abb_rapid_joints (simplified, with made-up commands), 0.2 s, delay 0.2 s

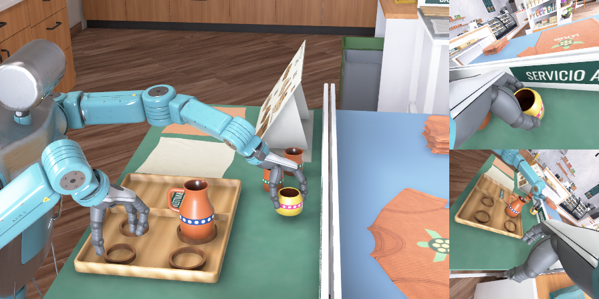R joints 124 73 -69 92 119 -94 -29, 504 -361 214, -1 0 -100, 50 87 0, 72, tips 15 3 124, 21 90 125, 4 90 125. L joints 116 8 -99 49 64 -67 95, 804 102 54, 22 -26 -94, -77 -64 0, 62, tips 15 -8 125, 21 -84 125, 4 -85 125. Torso joints 111. Base. Camera 851 -1313 866, -14 89 -43, 99 15 -1
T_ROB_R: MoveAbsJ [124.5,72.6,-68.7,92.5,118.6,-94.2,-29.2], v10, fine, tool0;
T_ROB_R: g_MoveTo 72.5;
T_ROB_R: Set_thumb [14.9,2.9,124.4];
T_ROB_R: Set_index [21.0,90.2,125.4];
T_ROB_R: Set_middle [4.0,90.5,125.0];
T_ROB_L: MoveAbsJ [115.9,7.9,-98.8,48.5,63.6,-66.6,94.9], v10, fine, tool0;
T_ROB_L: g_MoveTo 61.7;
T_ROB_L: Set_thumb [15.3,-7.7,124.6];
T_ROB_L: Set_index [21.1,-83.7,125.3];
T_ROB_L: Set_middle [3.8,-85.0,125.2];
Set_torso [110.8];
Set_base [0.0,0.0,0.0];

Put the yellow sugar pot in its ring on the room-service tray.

T_ROB_R: Set_thumb [15.0,3.0,124.5];
T_ROB_R: Set_index [20.8,90.6,125.3];
T_ROB_L: MoveAbsJ [123.8,8.3,-97.1,56.8,67.7,-74.0,96.0], v300, fine, tool0;
T_ROB_L: g_MoveTo 46.7;
T_ROB_L: Set_thumb [17.2,-33.3,121.5];
T_ROB_L: Set_index [20.5,-67.0,123.4];
T_ROB_L: Set_middle [4.3,-76.4,123.5];
Set_base [0.0,0.1,0.0];
